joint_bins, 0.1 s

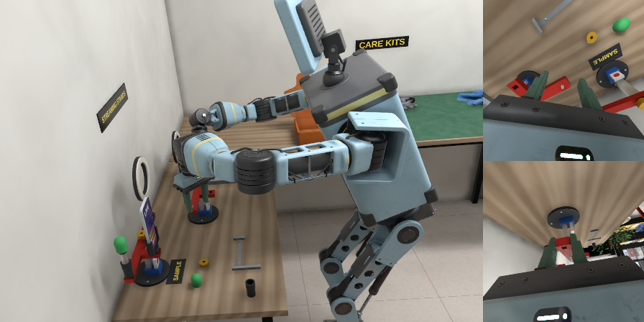R joints 83 35 -55 79 -84 78 -56, 579 -140 936, 0 64 -77, -100 0 0, 26. L joints 120 29 -100 84 -83 84 9, 560 153 970, 0 0 -100, 71 70 0, 58. Torso joints 440. Base. Camera 342 1261 1703, 5 -88 -47, -100 -1 -9

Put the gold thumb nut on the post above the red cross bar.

128 128 128 128 128 128 128 0 124 137 125 132 124 123 145 134 128 128 128 128
